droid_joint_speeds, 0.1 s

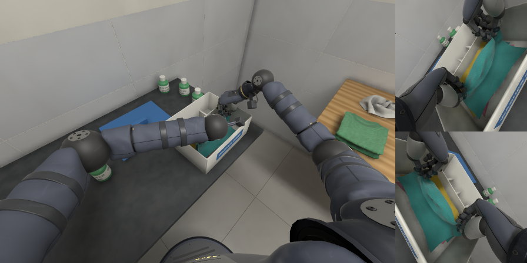R joints 41 42 -29 83 73 -74 -43, 600 -279 95, 7 -5 -100, 53 85 0, 0, tips 15 41 123, 20 54 125, 4 53 124, -13 50 122, -28 52 109. L joints 72 -7 -94 83 36 -95 95, 499 -130 80, 0 8 -100, -99 -10 0, 0, tips 16 -42 123, 21 -54 126, 4 -54 125, -12 -49 122, -28 -50 109. Torso joints 699. Base. Head -15 50. Camera 125 -20 606, 62 -17 -77, -26 -97 0

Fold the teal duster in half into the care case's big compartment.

[0.14, -0.21, -0.11, -0.31, -0.10, 0.07, -0.10, 1.00, 0.000, 0.000, 0.000, 0.000, 0.000, 0.000, 0.000, 0.000, 0.000, 0.000, 0.000, 0.000, 0.000, 0.000, 0.000, -0.03, 0.08, -0.01, -0.11, -0.04, 0.16, -0.10, 1.00, 0.000, 0.000, 0.000, 0.000, 0.000, 0.000, 0.000, 0.000, 0.000, 0.000, 0.000, 0.000, 0.000, 0.000, 0.000, 0.000, 0.000, 0.000, 0.00, 0.00, 0.00]
